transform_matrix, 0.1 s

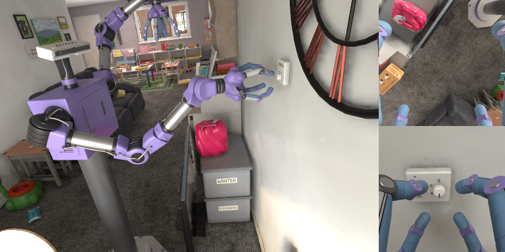R 905 -13 1387, 94 34 -4, -27 66 -70, 67, tips 0 -44 179, 43 0 179, 0 43 179, -43 0 179. L 340 566 1558, 0 0 -100, 0 -100 0, 195, tips 0 110 179, 110 0 179, 0 -110 179, -110 0 179. Camera 767 -952 1655, -19 88 -43, 98 15 -12
right matrix: 0.213 -0.272 0.938 0.905 -0.669 0.659 0.343 -0.013 -0.712 -0.701 -0.041 1.387; gripper: 0.067; thumb: 0.000 -0.044 0.179; index: 0.043 0.000 0.179; middle: 0.000 0.043 0.179; ring: -0.043 0.000 0.179
left matrix: 1.000 0.000 0.001 0.340 0.000 -1.000 0.001 0.566 0.001 -0.001 -1.000 1.558; gripper: 0.195; thumb: 0.000 0.110 0.179; index: 0.110 0.000 0.179; middle: 0.000 -0.110 0.179; ring: -0.110 0.000 0.179

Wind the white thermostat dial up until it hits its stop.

right matrix: 0.205 -0.252 0.946 0.916 -0.675 0.663 0.323 -0.006 -0.708 -0.705 -0.034 1.389; gripper: 0.058; thumb: 0.000 -0.038 0.179; index: 0.037 0.000 0.179; middle: 0.000 0.037 0.179; ring: -0.037 0.000 0.179
left matrix: 1.000 0.000 0.001 0.340 0.000 -1.000 0.000 0.567 0.001 0.000 -1.000 1.558
